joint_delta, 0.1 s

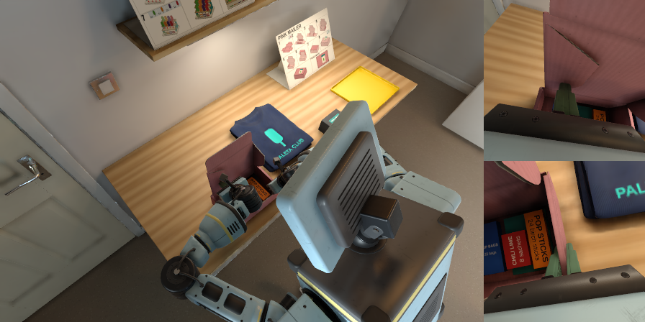R joints 101 33 -88 120 48 -89 87, 486 -104 44, 44 0 -90, 0 -100 0, 9. L joints 112 30 -92 115 33 -83 88, 584 87 141, 76 -2 -65, -2 -100 1, 0. Torso joints 393. Base. Camera 160 356 1090, 41 -35 -84, -66 -75 0

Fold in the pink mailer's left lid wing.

R500502499502499504495491 L509502495506509502508500 B500500500
